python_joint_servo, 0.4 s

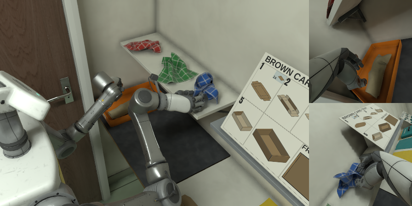R joints 56 -2 -48 93 -31 -102 142, 701 94 387, 87 38 -31, 40 -92 0, 22, tips 16 32 135, 25 70 135, 6 71 135, -11 70 131. L joints 14 22 12 116 -12 -97 37, 550 531 151, 11 13 -99, -64 -75 -17, 38, tips 14 -24 134, 25 -78 135, 6 -78 135, -11 -78 131. Torso joints 736. Base. Camera 96 -624 1108, 39 67 -64, 86 -51 -1
right.servo_j([0.986, -0.029, -0.838, 1.616, -0.542, -1.777, 2.486])
right.gripper.move(0.022)
right.move_thumb(0.016, 0.032, 0.135)
right.move_index(0.025, 0.070, 0.135)
right.move_middle(0.006, 0.071, 0.135)
right.move_ring(-0.011, 0.070, 0.131)
left.servo_j([0.245, 0.385, 0.202, 2.019, -0.201, -1.698, 0.654])
left.gripper.move(0.038)
left.move_thumb(0.014, -0.024, 0.134)
left.move_index(0.025, -0.078, 0.135)
left.move_middle(0.006, -0.078, 0.135)
left.move_ring(-0.011, -0.078, 0.131)
torso.move(0.736)
base.move(0.000, 0.000, 0.000)

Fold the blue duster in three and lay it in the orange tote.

right.gripper.move(0.007)
right.move_thumb(0.017, 0.040, 0.135)
right.move_index(0.025, 0.062, 0.136)
right.move_middle(0.006, 0.062, 0.135)
right.move_ring(-0.011, 0.062, 0.131)
